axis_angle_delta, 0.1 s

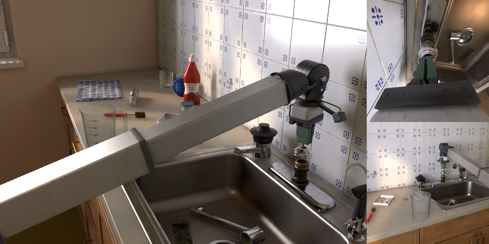R 883 724 154, 0 -1 -100, -50 -86 0, 3. Camera 813 -348 603, -24 90 -36, 97 25 0

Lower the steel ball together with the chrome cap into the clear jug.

position: -2.2 0.4 3.1; rotation: 0.77 -0.59 -0.23 1.1; gripper: 0.0
